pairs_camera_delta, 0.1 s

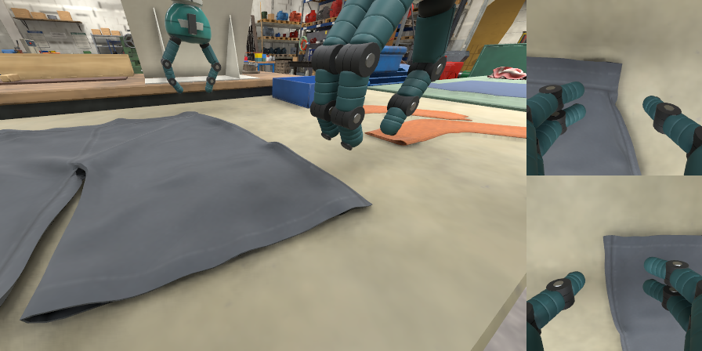R 96 -49 170, -7 86 50, -88 19 -44, 54, tips 0 -36 145, 12 35 147, -12 35 147. L -169 -218 458, -11 82 56, 88 -18 44, 54, tips 0 36 146, 12 -35 146, -12 -35 146. Base. Head 2 32. Camera 133, 0 -85 -53

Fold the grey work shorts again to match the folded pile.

R: position x=+4 y=+18 z=+14 rotation rx=-0.4 ry=+0.1 rz=+0.4 thumb thumb_x=+0 thumb_y=+0 thumb_z=+0 index index_x=+0 index_y=+0 index_z=+0 middle middle_x=+0 middle_y=+1 middle_z=+0 | L: position x=+0 y=+15 z=+12 rotation rx=-1.3 ry=+0.6 rz=-0.2 grip=+1 thumb thumb_x=+0 thumb_y=+1 thumb_z=-1 index index_x=+0 index_y=+0 index_z=+0 middle middle_x=+0 middle_y=+0 middle_z=+0 | base forward=+0 left=+0 turn_left=+0.0
